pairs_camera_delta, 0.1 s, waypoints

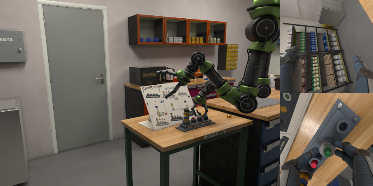R 452 166 1527, 2 98 19, 94 4 -33, 38, tips 0 -28 145, 12 27 147, -12 27 146. L 132 -49 1151, -91 32 25, 36 93 11, 126, tips 0 75 145, 12 -74 147, -12 -74 147. Base. Camera 537, -2 -98 -19

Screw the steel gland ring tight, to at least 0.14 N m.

R: position x=+1 y=+1 z=+1 rotation rx=+0.4 ry=+17.1 rz=+3.2 grip=-10 thumb thumb_x=+0 thumb_y=+4 thumb_z=+0 index index_x=+0 index_y=-4 index_z=+0 middle middle_x=+0 middle_y=-3 middle_z=+0 | L: position x=+0 y=+0 z=+0 rotation rx=-0.1 ry=+0.0 rz=-0.3 | base forward=+0 left=+0 turn_left=+0.0
